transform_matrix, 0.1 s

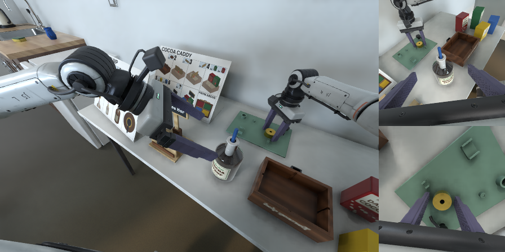R 638 -274 23, 0 0 -100, 95 32 0, 62. L 396 18 228, 23 -72 -66, -95 -30 0, 128. Camera 150 14 492, 70 12 -70, 17 -99 0
right matrix: -0.322 0.947 0.004 0.638 0.947 0.322 0.001 -0.274 0.000 0.004 -1.000 0.023; gripper: 0.062
left matrix: 0.199 -0.953 0.228 0.396 -0.626 -0.302 -0.719 0.018 0.754 0.001 -0.656 0.228; gripper: 0.128

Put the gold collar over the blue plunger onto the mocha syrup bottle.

right matrix: -0.322 0.947 0.004 0.638 0.947 0.322 0.001 -0.274 -0.001 0.004 -1.000 0.023; gripper: 0.022
